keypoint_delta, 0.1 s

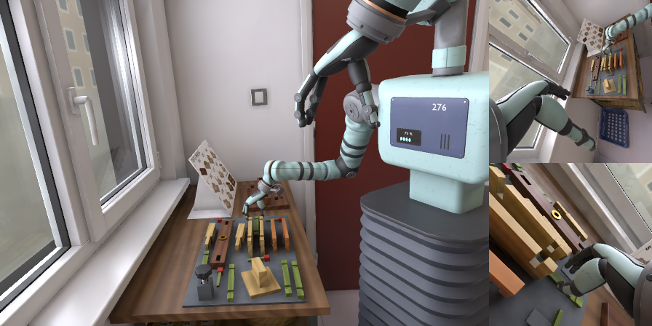R 2 511 1047, 4 100 0, -100 4 -1, 27, tips 13 20 104, 18 60 106, 3 59 105. L 124 63 417, 0 100 0, 72 0 -70, 81, tips 13 10 103, 18 -89 104, 3 -90 105. Base. Camera 557, -2 27 96, 100 8 0

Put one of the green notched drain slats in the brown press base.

R500500500496500500505500500t500500500i500498499m500500500 L500500500 B500500500
